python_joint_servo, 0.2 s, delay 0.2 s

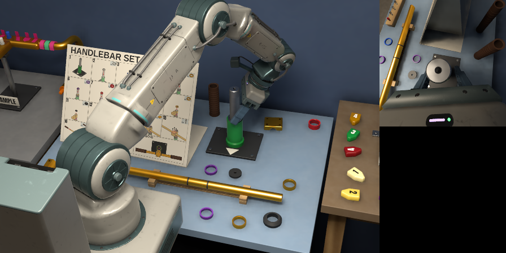R joints 21 61 -5 74 30 70 34, 602 -136 898, -14 50 -85, 96 27 0, 59. Torso joints 607. Base. Camera -603 -460 1860, 73 28 -63, 31 -95 -6
arm.servo_j([0.361, 1.065, -0.082, 1.289, 0.523, 1.219, 0.587])
arm.gripper.move(0.059)
torso.move(0.607)
base.move(0.000, 0.000, 0.000)

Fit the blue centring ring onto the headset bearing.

arm.servo_j([0.355, 0.941, -0.092, 1.309, 0.505, 1.313, 0.634])
